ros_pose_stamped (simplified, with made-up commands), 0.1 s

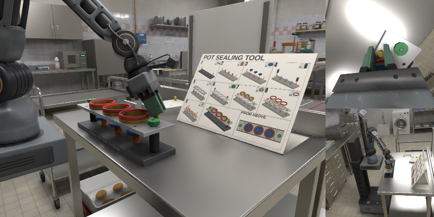R 378 -281 122, 27 -34 -90, -76 -65 1, 21. Base. Camera 24 -754 273, 60 76 -24, 78 -62 -1
pose: {position: {x: 0.3781, y: -0.2812, z: 0.1218}, orientation: {x: 0.886, y: -0.407, z: 0.200, w: 0.098}}
gripper: {position: 0.0206}
base: {forward: 0.0000, left: 0.0000, turn_left: 0.000}

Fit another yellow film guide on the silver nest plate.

pose: {position: {x: 0.3807, y: -0.2787, z: 0.1399}, orientation: {x: 0.884, y: -0.413, z: 0.196, w: 0.098}}
gripper: {position: 0.0316}
